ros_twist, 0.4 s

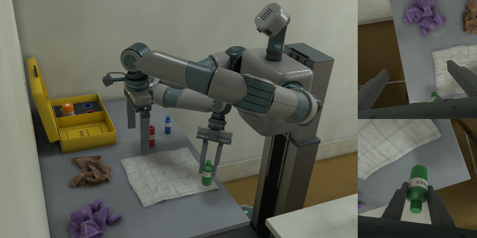R 388 156 130, 32 38 -87, -76 65 0, 40. L 678 214 385, 0 0 -100, 0 -100 0, 128. Base. Camera 973 1223 1045, -34 -80 -49, -93 37 4

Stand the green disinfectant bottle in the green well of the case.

right_twist: {linear: {x: 0.100, y: -0.193, z: 0.050}, angular: {x: 0.01, y: 0.02, z: -0.38}}
right_gripper: {position: 0.035}
left_twist: {linear: {x: 0.000, y: -0.001, z: 0.000}, angular: {x: 0.00, y: 0.00, z: 0.00}}
left_gripper: {position: 0.128}
cmd_vel: {linear: {x: 0.000, y: 0.000}, angular: {z: 0.000}}
